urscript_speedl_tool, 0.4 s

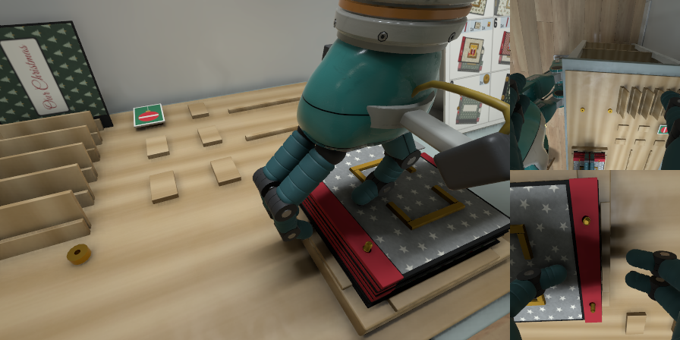R 71 180 144, 0 100 0, -93 0 -37, 53, tips 0 -35 134, 12 36 137, -12 36 137. L -386 -110 -44, 0 100 1, -38 -1 93, 126, tips 0 75 145, 12 -74 147, -12 -74 147. Base. Head -22 42. Camera 244, 0 67 74, 100 0 0

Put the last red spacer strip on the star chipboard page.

speedl(in_tool([-0.014, -0.011, -0.056, -0.01, -0.02, 0.07]), a=5) # right
rq_move(134) # right
set_thumb([0.000, -0.003, -0.003]) # right
set_index([0.000, 0.000, 0.000]) # right
set_middle([0.000, 0.000, 0.000]) # right
speedl(in_tool([0.000, 0.000, 0.000, 0.00, 0.00, 0.00]), a=5) # left
rq_move(0) # left
set_thumb([0.000, 0.000, 0.000]) # left
set_index([0.000, 0.000, 0.000]) # left
set_middle([0.000, 0.000, 0.000]) # left
set_base([0.000, 0.000, 0.000])
set_head([0.00, 0.00])
